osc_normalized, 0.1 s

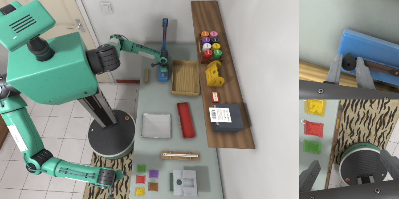R 570 74 195, 0 0 -100, 0 -100 0, 110. L -108 659 92, 1 0 -100, -96 30 -1, 25. Base. Camera 678 286 1229, -45 13 -88, 35 94 -4

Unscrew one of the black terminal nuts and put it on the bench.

[0.000, 0.000, 0.000, 0.000, 0.000, 0.000, -1.00, 0.002, -0.004, 0.001, -0.001, -0.005, 0.054, 0.99, 0.000, 0.000, 0.000]
